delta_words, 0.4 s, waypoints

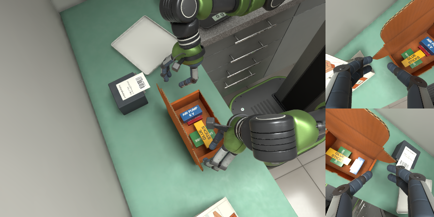R -49 660 379, -40 90 -19, -84 -27 48, 33, tips 0 -25 145, 12 24 147, -12 25 146. L 47 649 138, -49 85 -20, 22 34 91, 33, tips 0 26 145, 12 -24 146, -12 -25 147. Base. Camera 1656, -12 91 39, 99 13 0

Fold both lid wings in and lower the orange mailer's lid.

R left 42 up 14 near 15 tipaway 1 ccw 14 tipleft 11 open 2t500499501i500501500m500501501 L left 36 up 2 near 10 tipnear 7 cw 12 tipleft 3 close 1t500500500i500500500m500500500 B500500500
